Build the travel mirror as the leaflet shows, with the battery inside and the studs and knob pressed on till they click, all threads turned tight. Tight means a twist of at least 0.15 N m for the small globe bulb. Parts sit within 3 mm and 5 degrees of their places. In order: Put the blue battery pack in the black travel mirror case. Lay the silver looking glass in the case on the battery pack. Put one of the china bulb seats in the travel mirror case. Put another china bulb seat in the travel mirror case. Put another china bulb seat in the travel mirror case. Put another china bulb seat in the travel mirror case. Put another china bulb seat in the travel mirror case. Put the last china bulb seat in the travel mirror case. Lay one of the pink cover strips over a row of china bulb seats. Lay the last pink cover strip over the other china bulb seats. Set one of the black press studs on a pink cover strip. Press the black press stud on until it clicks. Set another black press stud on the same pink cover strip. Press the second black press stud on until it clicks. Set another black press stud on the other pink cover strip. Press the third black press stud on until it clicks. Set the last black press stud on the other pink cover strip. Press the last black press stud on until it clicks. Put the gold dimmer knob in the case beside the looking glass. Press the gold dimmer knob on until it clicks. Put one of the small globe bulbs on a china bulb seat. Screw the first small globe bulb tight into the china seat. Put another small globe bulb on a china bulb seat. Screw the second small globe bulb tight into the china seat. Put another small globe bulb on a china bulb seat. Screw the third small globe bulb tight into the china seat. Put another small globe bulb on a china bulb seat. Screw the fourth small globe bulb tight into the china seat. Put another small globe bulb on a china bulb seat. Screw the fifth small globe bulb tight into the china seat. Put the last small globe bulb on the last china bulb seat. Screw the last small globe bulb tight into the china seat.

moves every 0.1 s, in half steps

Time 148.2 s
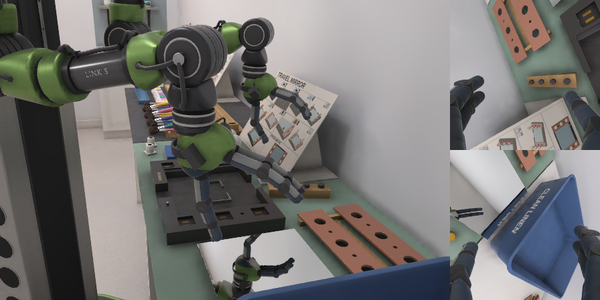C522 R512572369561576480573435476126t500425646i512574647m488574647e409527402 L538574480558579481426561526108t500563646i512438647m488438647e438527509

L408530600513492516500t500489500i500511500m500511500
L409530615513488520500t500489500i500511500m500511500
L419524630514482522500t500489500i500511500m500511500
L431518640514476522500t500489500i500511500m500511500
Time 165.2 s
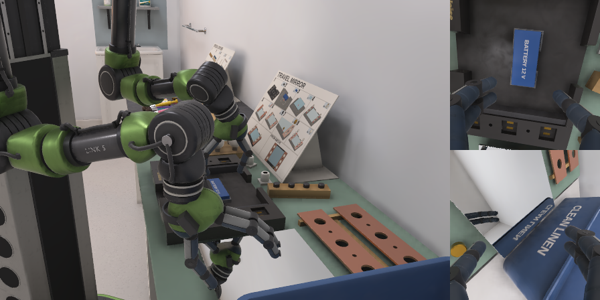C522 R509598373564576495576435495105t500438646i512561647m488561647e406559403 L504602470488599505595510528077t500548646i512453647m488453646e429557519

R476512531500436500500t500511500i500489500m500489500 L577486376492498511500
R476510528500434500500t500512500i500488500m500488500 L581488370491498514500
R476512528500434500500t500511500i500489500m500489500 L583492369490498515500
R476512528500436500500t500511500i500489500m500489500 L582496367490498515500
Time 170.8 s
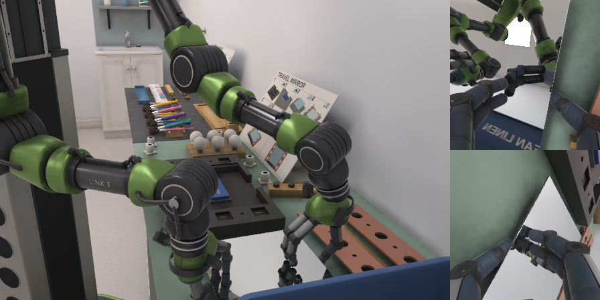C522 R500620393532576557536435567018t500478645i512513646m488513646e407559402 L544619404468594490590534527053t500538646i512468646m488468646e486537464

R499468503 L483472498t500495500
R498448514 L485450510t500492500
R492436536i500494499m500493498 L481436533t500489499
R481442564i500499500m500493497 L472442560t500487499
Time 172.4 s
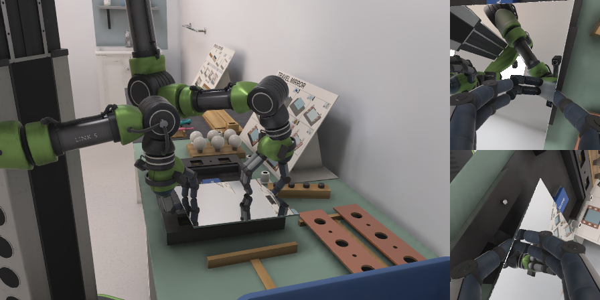C522 R480608447532577556537436567011t500480644i512507644m488510645e390557393 L523608458467594489590535526051t500542645i512475646m488473645e451559502

R465496611500500500500 L456498606502502499500t500489499m500502500
R465496613 L455498609t500488498i500501499
R464496612 L455498607t500487498m500503500
R465498606499500503500 L456502602
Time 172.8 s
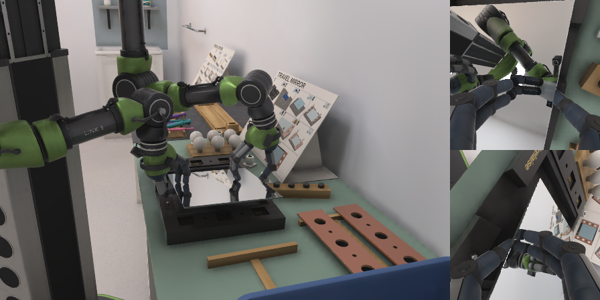C522 R474608466533576556537435567011t500480644i512507644m488510645e396558391 L517608476467594489590535525050t500542645i512476645m488473645e439559508

R469504595 L461508590t500488499
R477512577 L467516571
R485524553 L476526549
R492524531 L484526529
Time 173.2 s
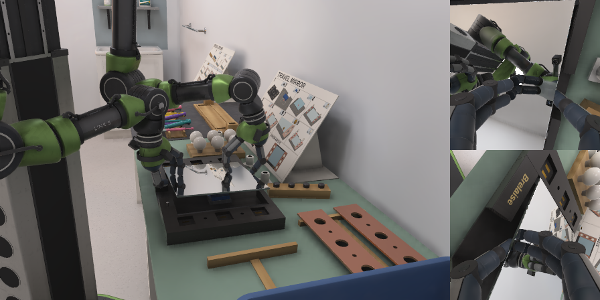C522 R469611479532577555538436567011t500480644i512507644m488510645e402559394 L512611489467594490590535525050t500542645i512476645m488473645e431558510

hold
R501504506
hold
hold
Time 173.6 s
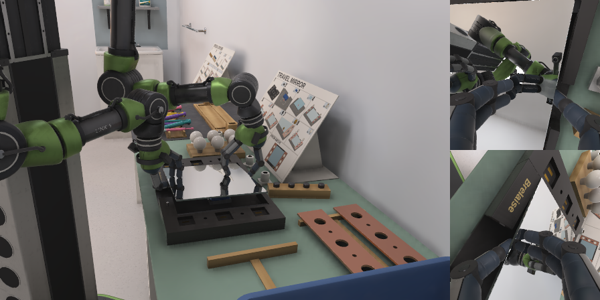C522 R468613481532576556538436566012t500480644i512508644m488510645e403559394 L511613491467594490590535525050t500542645i512476645m488473645e430558510

R504500503503500501500 L495500498506500499500
R505504502507500501500 L496502497510500502500m500502500
R507506501513500502500 L498506496514502502500
R509508500515500503500 L500506496517500502500
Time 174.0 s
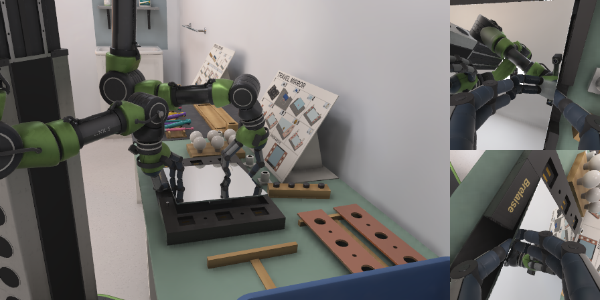C522 R469614481532574560538432563012t500480644i512507644m488510645e402559393 L512614491465594495590535526050t500542645i512476645m488473645e431558510

R509506500515500503500 L500506496518500500500
R507506501513500502500 L498504496516500501500
R505502502 L496502497
R505500502503500501500
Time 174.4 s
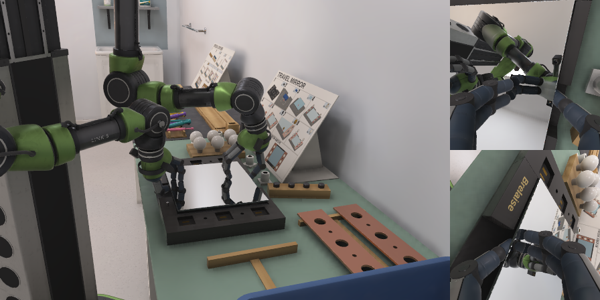C522 R469615481531569565540429558012t500480644i512507644m488510645e400558392 L512615490464593502590534529050t500542645i512476645m488473645e434559510

hold
R504496503
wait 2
R502496504500500500500 L493500499502502499500
R502498504503500501500 L494500501504502500500
R502500504 L494502501
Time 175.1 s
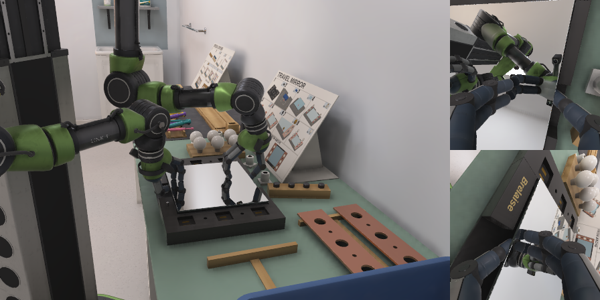C522 R469615481531569565540428557011t500480644i512507644m488510645e400558392 L512615490464593503590534529050t500542645i512476645m488473645e434559510

R504502503 L493502499504500500500
R504502503t500512496i500499500m500494498 L495504498t500489499
R504502503 L495504498
R504504503 L495506498
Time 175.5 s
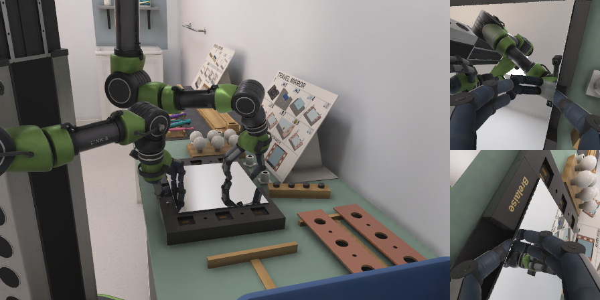C522 R469616481531568566540427556011t500480644i512507645m488510645e400558392 L512616491463593504589534529050t500542645i512476645m488473645e435559510

R504504503 L493506499
R504504503 L493506499
R502502504 L493504499
R502502504 L493504499
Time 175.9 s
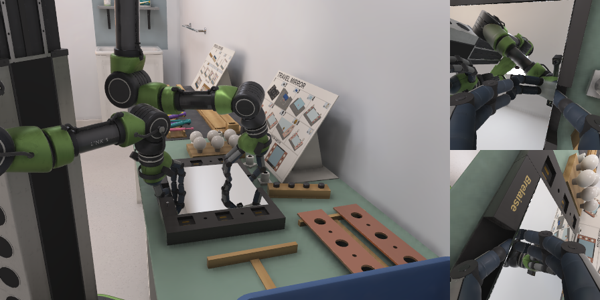C522 R469617481531568566540427556011t500480644i512507645m488510645e400558392 L513617491464593504589534529050t500542645i512476645m488473645e435559510

hold
hold
Rt500509497i500499500m500495499 Li500499501
R504498503499498503500t500503499i500499500m500498500 Lt500493499i500494501m500497501
Rt500499500i500501500m500501500 Lt500501500i500484502m500487502
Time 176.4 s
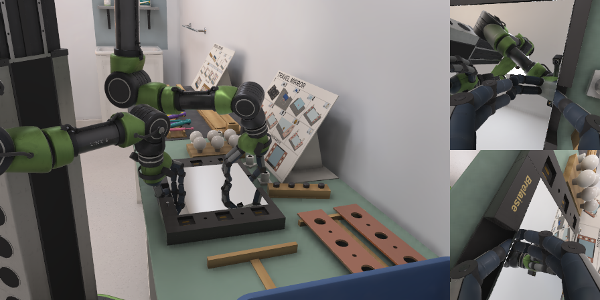C522 R469617481531568567540427556012t500479644i512507645m488510645e400558392 L513617491464593504590534529052t500542645i512473646m488473645e435559510

Rt500498500i500502500m500502500 Lt500506500i500479501m500481502
Rt500497500i500504500m500504500 Lt500507500i500482501m500481501
Ri500504500m500504500 Lt500506500
Lt500505500m500495500
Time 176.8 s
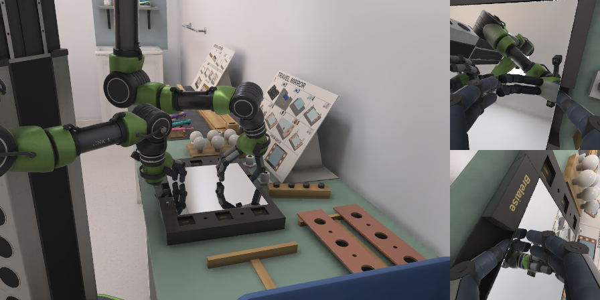C522 R470617481530568567540428556020t500475645i512511645m488514645e400558393 L512617490464593505590533529077t500547645i512454647m488453647e434559510

Lm500499500
R497500499 L501498502
R487500498 L504494503t500503500
R477496494 L505486504
R471488492i500502500m500502500 L504478503t500501500
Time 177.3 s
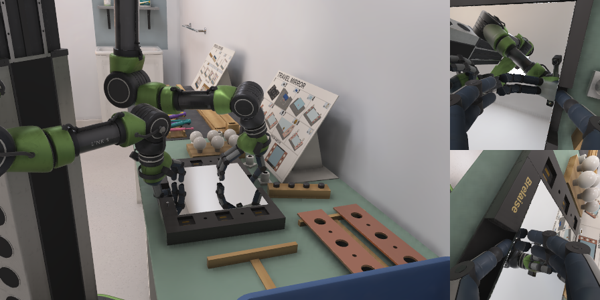C522 R469617481530569566540428556021t500475645i512512645m488515645e400558392 L512617491464593505590533530080t500550645i512453647m488453647e434559510

R473478492t500501500i500508501m500505501 L501472502t500498500
R481468494t500502501i500509502m500506502 L500470500
R490462498 L498470501
R496460500i500504501m500503501 L497470499
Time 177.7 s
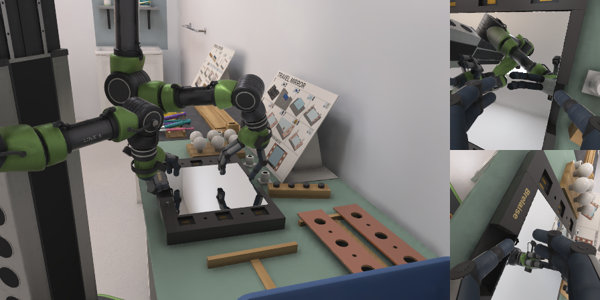C522 R465613480530569566540428556026t500477645i512520646m488520646e398558389 L513612491464593505590533530079t500549645i512453647m488453647e435559510

R498462501m500502500 L499472498
R497472499 L499480498
Ri500501500
L498496501
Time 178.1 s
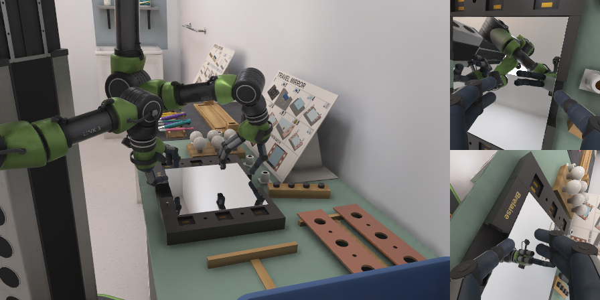C522 R465608480530569566540428556027t500477645i512521647m488522646e398558389 L513608491464593505590533530079t500549645i512453647m488453647e435559509

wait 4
R499500498 L497498499
hold
hold
L497500499
hold
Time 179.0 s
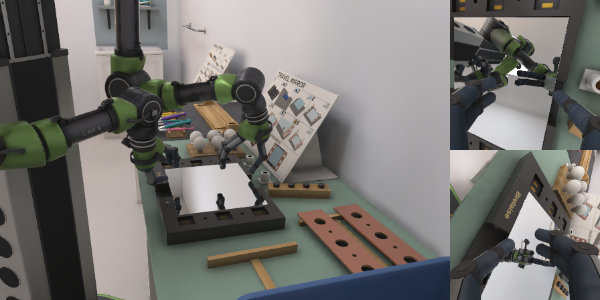C522 R465608480530569566540428556027t500477645i512522647m488522646e397558389 L513608491464593505590533530079t500549645i512453647m488453647e435559509

hold
R498488501 L498476501
R497476499 L498454501
R497468499 L500436500
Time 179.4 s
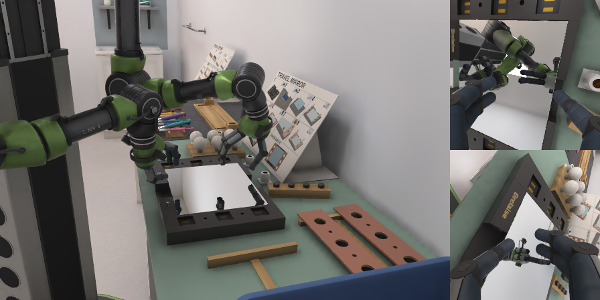C522 R465605480530568567540428556027t500477645i512522647m488522646e397558389 L513604491464593505590533530079t500549645i512453647m488453647e435559509

R497468499 L497434499
R498472501 L499440498
R498476501 L499450498
R498484501 L500468500
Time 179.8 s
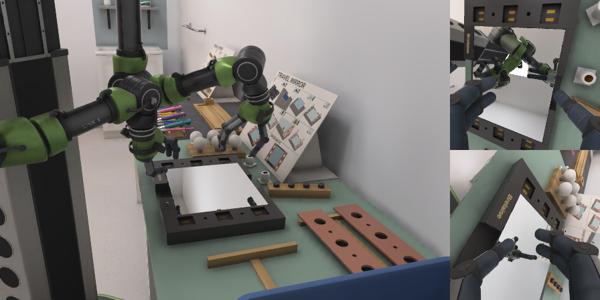C522 R465601480530569566540428556027t500477645i512522647m488522646e398558389 L513594491464593505590533530079t500549645i512453647m488453647e437559509

hold
hold
hold
hold
B500500503
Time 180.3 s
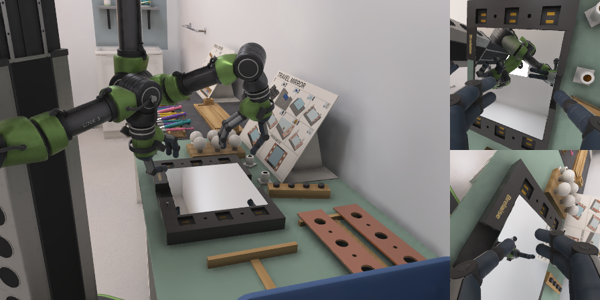C522 R465600480530569566540428556027t500477645i512522647m488522646e398558389 L513593491464593505590533530079t500549645i512453647m488453647e438559508

B501500512
B503501526
B505502540
B506502552
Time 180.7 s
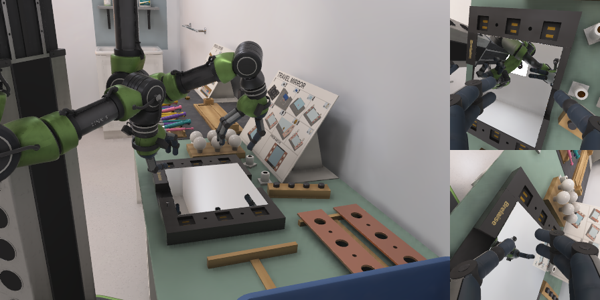C522 R464600485524568569535428560027t500477645i512522647m488522646e404558389 L511593500464593502587533537079t500549645i512453647m488453647e436559511

B507503561
B507503568
B508503573
B508503576
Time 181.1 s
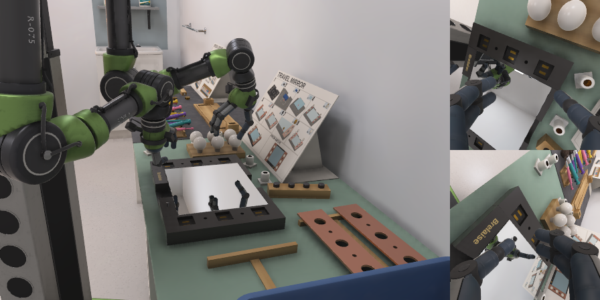C522 R462600496509569572522428566027t500477645i512522647m488522646e421558390 L504593521464593494577533554079t500549645i512453647m488453647e429559516

B508504576
B508504572
B508503566
B506502557
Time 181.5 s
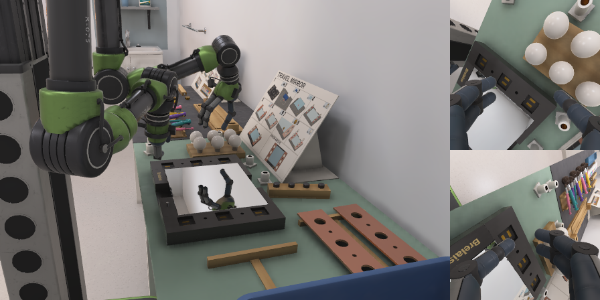C522 R457600508494569572508428569027t500477645i512522647m488522646e439558395 L493593540466593487564533569079t500549645i512453647m488453647e420559519

B505502547
B504501534
B502501521
hold
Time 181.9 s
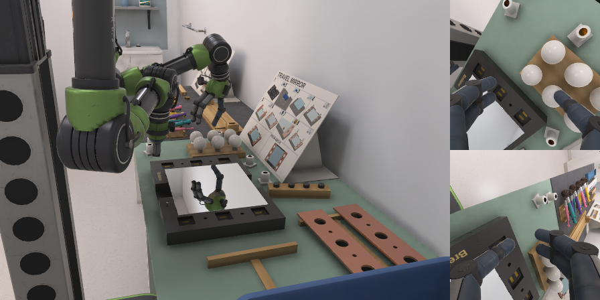C522 R454600512487569572502428569027t500477645i512522647m488522646e448558399 L487593548468593484558533575079t500549645i512453647m488453647e415559521

hold
hold
hold
hold
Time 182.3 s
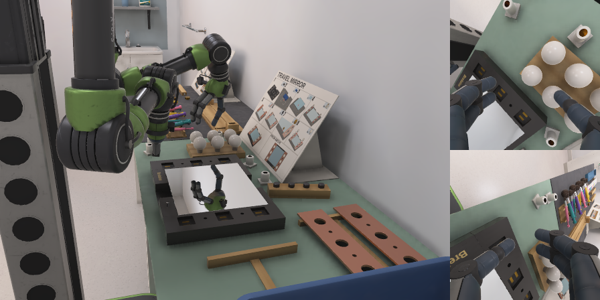C522 R454600512488569572502428569027t500477645i512522647m488522646e448558399 L487593547467593484558533574079t500549645i512453647m488453647e415559521

R506492477 L526502489504490495500t500498500i500501500m500501500
R512484453 L554506478511478490500t500490500i500510500m500510500
R520478422 L589512467518458482500t500488500i500511500m500512500
R525476406 L611518458524442476500t500488500i500512500m500512500
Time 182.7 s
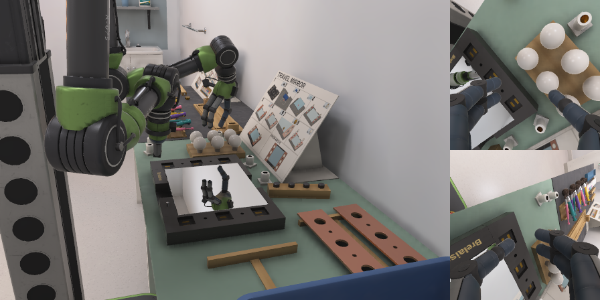C522 R456598503488569572502428569027t500477645i512522647m488522646e446556393 L497595544476596486547525585061t500539645i512461647m488461647e419559522

R527478396 L622526452528432472500t500488500i500512500m500512500
R527482396 L619534451529432469500t500488500i500512500m500512500
R522488405 L605540459526440473500t500497500i500502500m500502500
R520492417 L586544466520452478500t500493499i500506499m500506499
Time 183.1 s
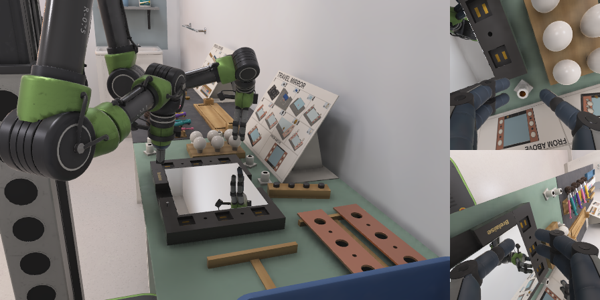C522 R461595486487568572502428569027t500477645i512522647m488522646e437551380 L518601537495600496514504599041t500529646i512471647m488471647e431559522

R516496435 L559546478512470485500t500499500i500502500m500501500
R513496451 L534544487t500493499i500507499m500506499
R507498469 L515530494503494496500t500499500i500503500m500503500
Lt500496499i500504499m500504499
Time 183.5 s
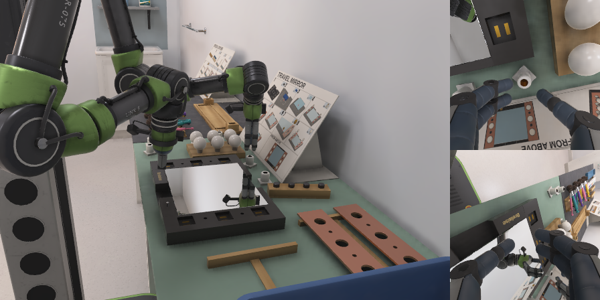C522 R463594478487568572502428569027t500477645i512522647m488522646e428547376 L524608534500600500504500600032t500525645i512476646m488475646e437558521

L500504500t500501500i500499500m500501500
Li500499500
R498500501 Lt500502501m500499501
hold
hold
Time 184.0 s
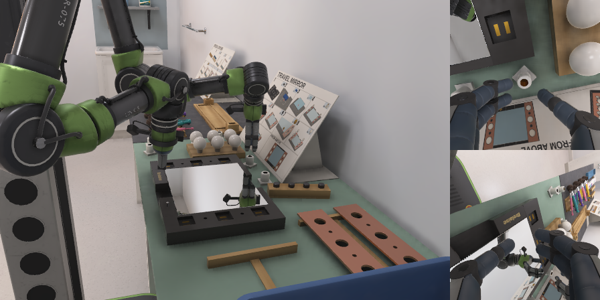C522 R463594478488568572502428569027t500477645i512522647m488522646e427547376 L524608534500600500504500600033t500526645i512476646m488475647e438558521

L498514501499498498500
L498532501499496498500
L498546501
L500548500500496500500
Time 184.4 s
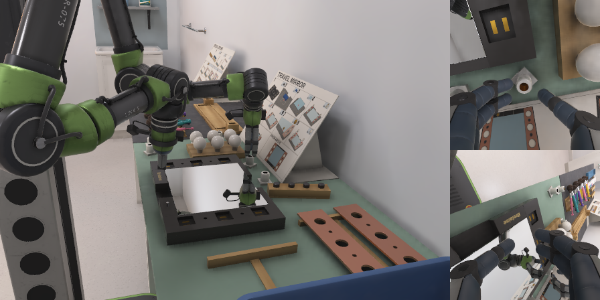C522 R463594478488569572502428569027t500477645i512522647m488522646e427547376 L524613534500600500502500600033t500526646i512476646m488475647e437558521

L500542500
L500532500
L497520499
hold
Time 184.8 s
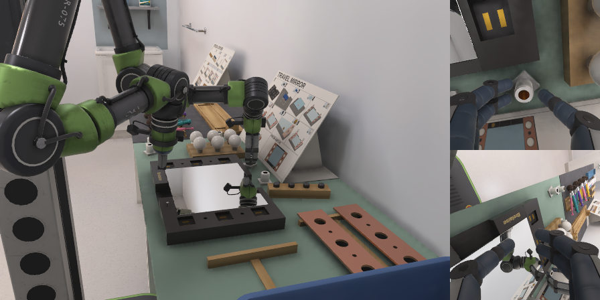C522 R463594478488569572502428569027t500477645i512522647m488522646e427547376 L525619534500600500501500600033t500526646i512476646m488475647e438557521

hold
hold
hold
Lt500495500i500504500m500506500
hold
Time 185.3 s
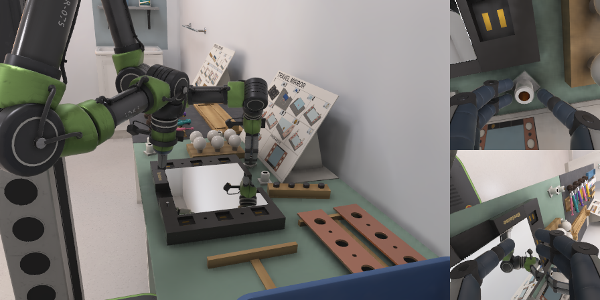C522 R463594478488568572502428569027t500477645i512522647m488522646e427547376 L524619534500600500501500600029t500524646i512477646m488477647e438558521

Lt500495500i500504500m500506500
Lt500495500i500504500m500506500
Lt500495500i500504500m500506500
Lt500495500i500504500m500506500
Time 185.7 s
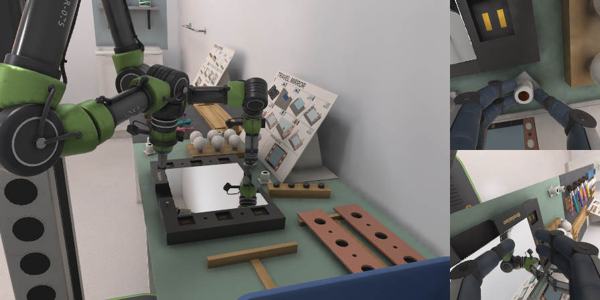C522 R463594478488568572502428569027t500477645i512522647m488522646e427547376 L524619534500600500501500600019t500519646i512481646m488483647e438558521

Lt500500499i500504500m500501499
Lt500496499i500501500m500504499
Lt500490496i500505498m500508497
Lt500484494i500509497m500512496
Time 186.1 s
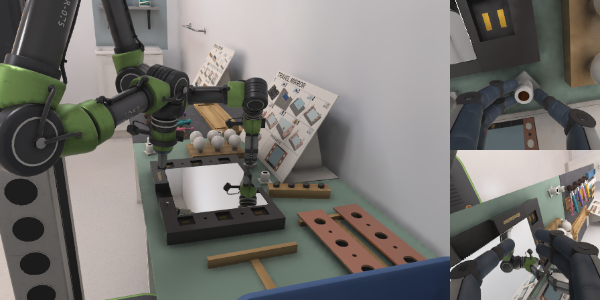C522 R463594478488568572502428569027t500477645i512522647m488522646e427547376 L524619534500600500501500600017t500517645i512482646m488484647e438558521

L497484499499502498500t500484494i500511496m500513495
L495458498499506498500m500514495
L489424497500514500500
L481396494500528500500
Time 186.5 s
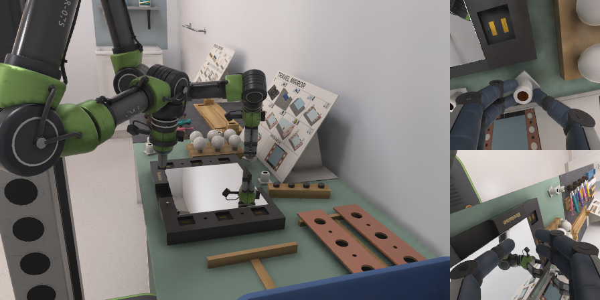C522 R463594478488568572502428569027t500477645i512522647m488522646e427547376 L524611534501600500506500600016t500516645i512482646m488484647e436558521

L463382485500542500500t500486495
L438380476500554500500
L420416467500558500500
L411478463500556500500
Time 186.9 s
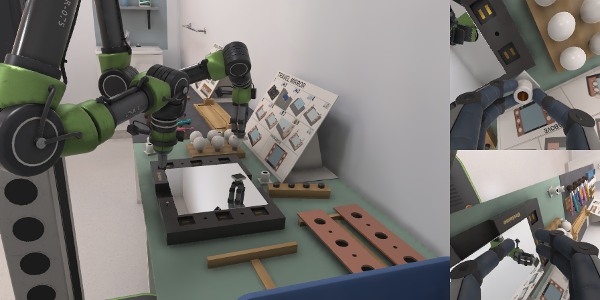C522 R463594478488568572502428569027t500477645i512522647m488522646e427547376 L514594530501600500536500593016t500516645i512482646m488484647e426559522

L419536466501548502500
L439568473500538500500
L462572484500526500500
L480564492498514501500
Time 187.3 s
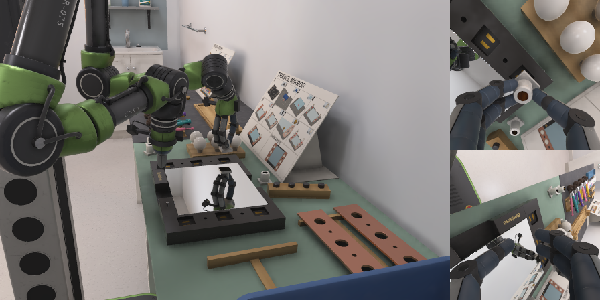C522 R463594478488569572502428569027t500477645i512522647m488522646e427547376 L504604526500600500555500584016t500516645i512482646m488484647e410559524

L491546496
L496526497
L497510499499502498500
hold
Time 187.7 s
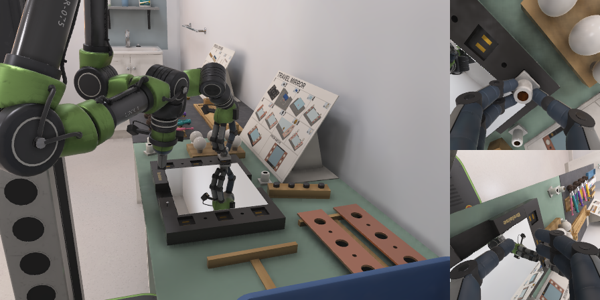C522 R463594478488568572502428569027t500477645i512522647m488522646e427547376 L503609525500600499556500583016t500516645i512482646m488484647e409558524

hold
hold
L500500500
L503502501497498504500
L504502500497496506500
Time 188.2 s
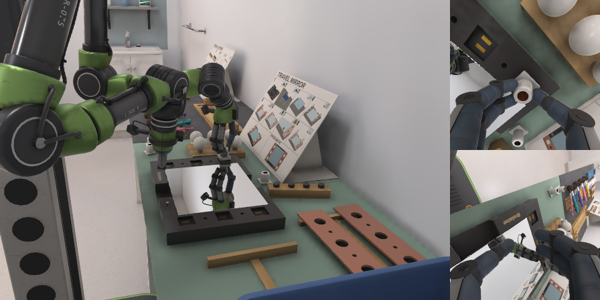C522 R463594478488569572502428569027t500477645i512522647m488522646e427547376 L503609525500600499557501582016t500516645i512482646m488484647e408558524

L504506500
L500508500
L498510501498498501500
L498510501
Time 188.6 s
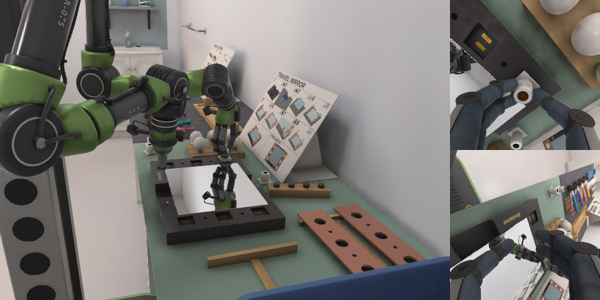C522 R463594478488569572502428569027t500477645i512522647m488522646e427547376 L504610525498600498555503583016t500516645i512482646m488484647e410559523

L498510501
L500510500
L500510500
L500510500t500487495i500512496
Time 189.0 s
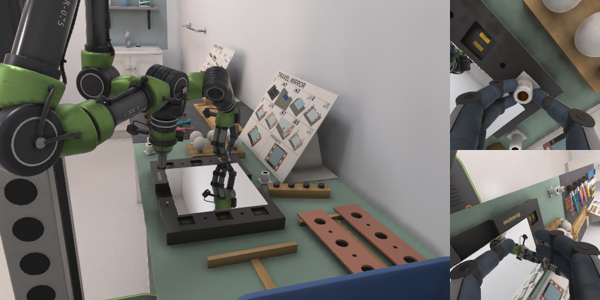C522 R463594478488569572502428569027t500477645i512522647m488522646e427547376 L504612525498600497555504584016t500516645i512482646m488484647e410559523

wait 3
Lt500493498i500506498m500507498
Lt500499500i500500501m500500501
Lt500502500i500498500m500499500
Lt500503500i500497500m500497500
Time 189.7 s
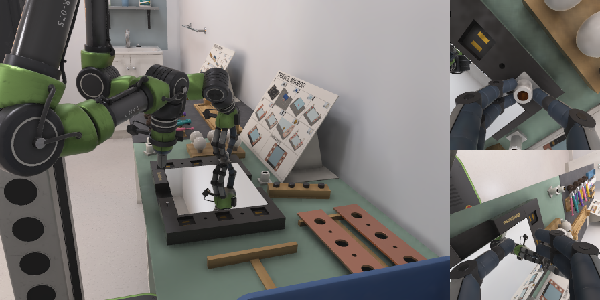C522 R463594478488568572502428569027t500477645i512522647m488522646e427547376 L504613525498600497555504584019t500518645i512481647m488482648e410559523

Lt500504499i500496499m500497499
Lt500507500i500493500m500492499
Li500496500
Lm500496499
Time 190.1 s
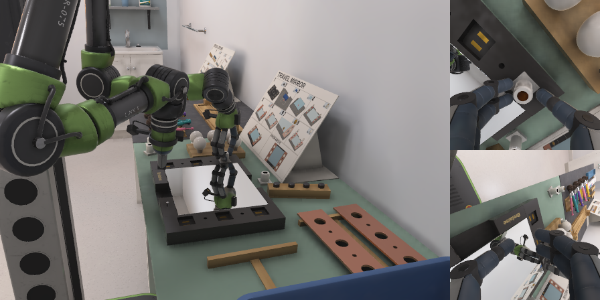C522 R463594478488569572502428569027t500477645i512522647m488522646e427547376 L504613525498600497555504584032t500525645i512475647m488476647e410559523

Lm500499500
hold
L504488495
L516468487500498500500
L539452471502490499500
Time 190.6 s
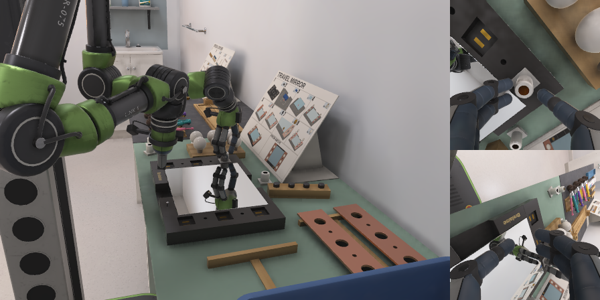C522 R463594478488569572502428569027t500477645i512522647m488522646e427547376 L506610524498600497554504584033t500525645i512475647m488476647e411559523

L571450449504480498500
L594460433504472498500
L607472424504468498500
L603486426504470498500
